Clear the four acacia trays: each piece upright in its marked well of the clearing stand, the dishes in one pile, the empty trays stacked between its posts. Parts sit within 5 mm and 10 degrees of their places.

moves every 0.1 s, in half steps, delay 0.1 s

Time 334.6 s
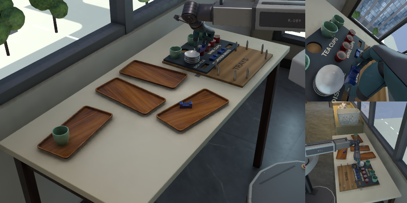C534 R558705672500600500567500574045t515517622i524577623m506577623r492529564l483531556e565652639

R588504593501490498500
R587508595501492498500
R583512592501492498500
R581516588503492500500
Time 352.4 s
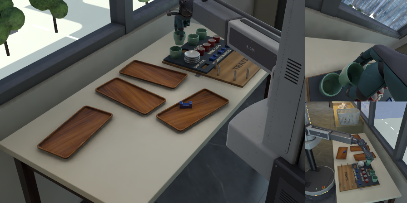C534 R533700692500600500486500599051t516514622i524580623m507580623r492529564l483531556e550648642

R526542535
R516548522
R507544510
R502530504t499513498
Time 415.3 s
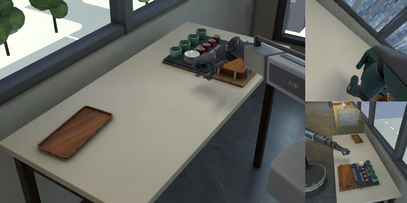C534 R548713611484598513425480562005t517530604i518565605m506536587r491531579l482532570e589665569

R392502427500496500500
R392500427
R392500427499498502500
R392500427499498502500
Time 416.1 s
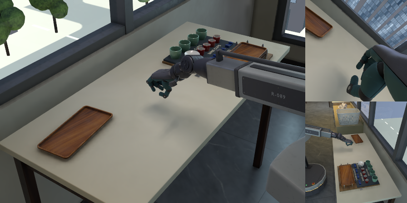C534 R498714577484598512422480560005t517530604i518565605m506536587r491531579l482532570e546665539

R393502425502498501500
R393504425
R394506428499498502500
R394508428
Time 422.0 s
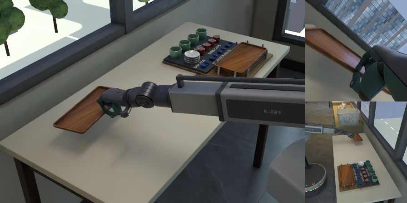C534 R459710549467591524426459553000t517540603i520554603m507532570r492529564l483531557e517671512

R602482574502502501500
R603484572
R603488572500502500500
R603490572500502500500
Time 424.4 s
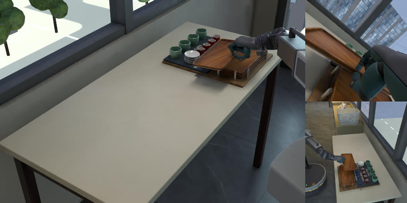C534 R594705644468591527431459560000t517539603i520554603m507532570r492529564l483531557e630666592

R592500564503502500500
R580504557
R565508546
R551512536500502500500
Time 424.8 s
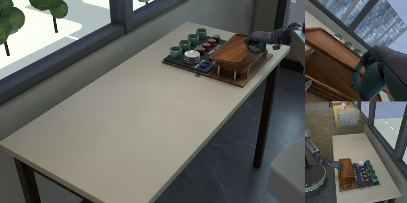C534 R610706655469591528431458560000t517539603i520554603m507532570r492529564l483531557e643667602

R533516522
R516516512
R506510505
hold
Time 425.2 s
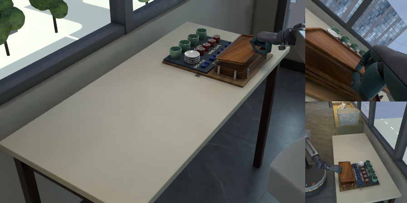C534 R617709659469591528432458560000t517539603i520554603m507532570r492529564l483531557e649670607

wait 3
Rt504519488i505481481
R496498499
hold
hold
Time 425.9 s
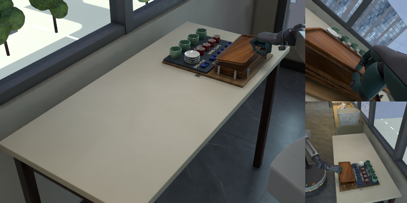C534 R617709659469591528432459560000t517539604i520553603m507532570r492529564l483531557e649670607

hold
R502506501503500502500
R502514504
R502524504
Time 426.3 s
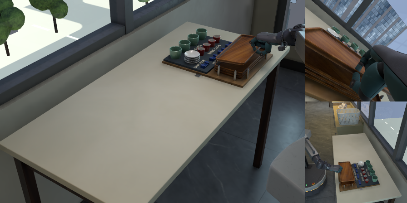C534 R617710659468590529432457560000t517539604i520553603m507532570r492529564l483531557e650672607

R500532500
R500526500
R499514502498500499500
R500510500492500491500
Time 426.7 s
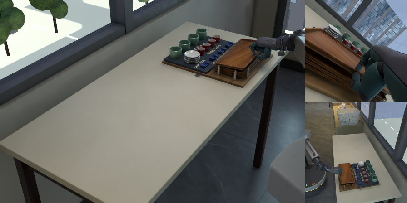C534 R617716660468590529432457560000t517539604i520553603m507532570r492529564l483531557e650676608

R498510499486500485500
R497508500485500484500
R497506500485500484500
R499504502488500486500
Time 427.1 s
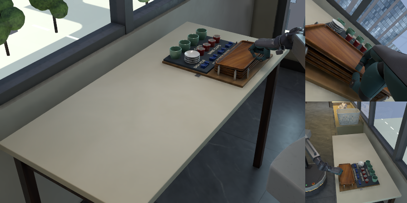C534 R617718659476595521429468563000t517539603i520553602m507532569r492529564l483531557e647674610

R499504502491500488500
R500502500495500494500
hold
hold
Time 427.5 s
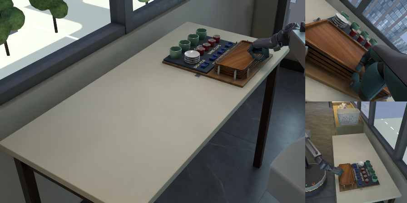C534 R618719659484598514427479565000t518538604i520552602m507532569r492529564l483531557e645671613

hold
Rt502511494i502490492r500500499
Rt499500500i500501500r500500499l500500499
R497498500t500499500r499500500l499500500
Rr499500500l500500501
Rt500499500i500500499r500500501l501500501
Rt500499500i500501500r501500500l501500500
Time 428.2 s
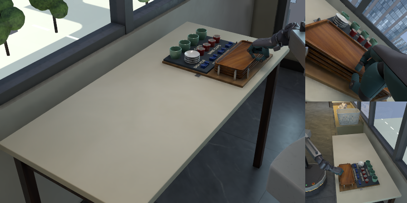C534 R617719659484598514427479565000t517537605i520555602m507532569r492529564l482531557e645671613

R500498500t500495499i499504501m500500501r501500500l501500501
R500494500t500491500i498511503m500500503r500500503l500500506
R500484500t500492499m500502510r499501510l500499507
R500470500t500500499i499502501m500501507l500501507
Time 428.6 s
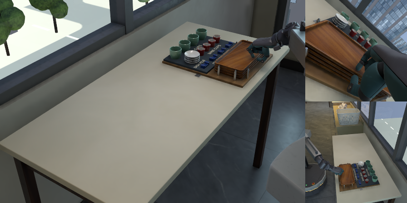C534 R618717659484598514427479565005t517528605i518564605m507532574r492529569l482530561e645670613

R498450499t501500499i500501500m500503510r499501506l500501504
R500434497t500497500i500504500m500502507r499502505l500502507
R499418492t499492502i499508500m499502507
R499410482t499491502i499510500m499501503
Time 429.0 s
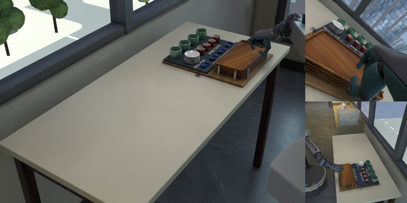C534 R618706659484598514427479565009t518527604i518567605m507535583r491531577l482532568e645662612

R500420470t499492502i499509500m500501503
R500438460t499496501i499506500
R502464451
R502484444
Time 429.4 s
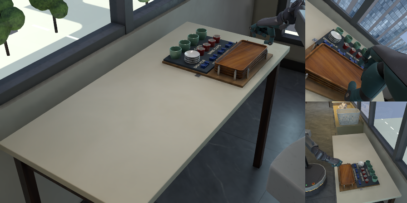C534 R618691652484598515427479565023t516518606i517577605m506536587r491532578l482532570e645647606

R502500451
R500506463
R499506482
R499504494
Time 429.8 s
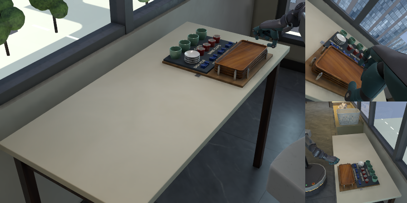C534 R618690642484598514427479565023t516518606i516577605m507536587r491532578l482532570e645646595

R499502502
hold
hold
hold
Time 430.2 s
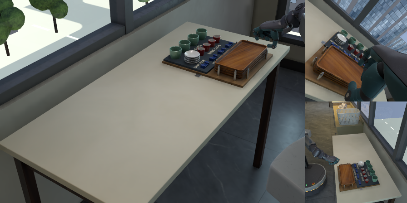C534 R618691642484598514427479565023t516518606i516577605m507536587r491532578l482532570e645646595

hold
hold
hold
hold
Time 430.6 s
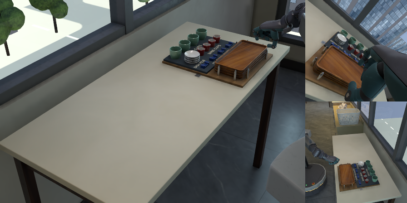C534 R618691642484598514427479565023t516518606i516577605m507536587r491532578l482532570e645646595

done
